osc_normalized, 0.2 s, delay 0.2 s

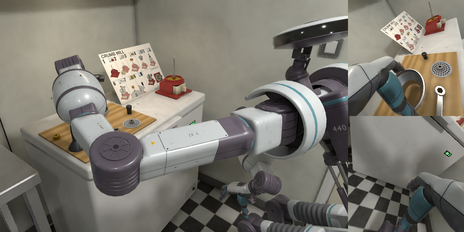R 250 131 521, 0 0 -100, 100 8 0, 119, tips 21 -14 152, 30 130 154, 6 130 155. L 714 585 965, 1 -1 -100, -89 45 -1, 119, tips 22 16 150, 30 -135 151, 5 -133 153. Base. Camera -236 824 1428, 72 -51 -47, -57 -82 1

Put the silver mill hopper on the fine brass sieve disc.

[0.000, 0.000, 0.000, 0.000, 0.000, 0.000, -1.00, 0.000, 0.000, 0.000, 0.000, 0.000, 0.000, 0.000, 0.000, 0.000, 0.001, -0.011, 0.021, 0.000, 0.000, 0.000, -0.94, 0.000, 0.000, 0.000, 0.000, 0.000, 0.000, 0.000, 0.000, 0.000, 0.000, 0.000, 0.000]
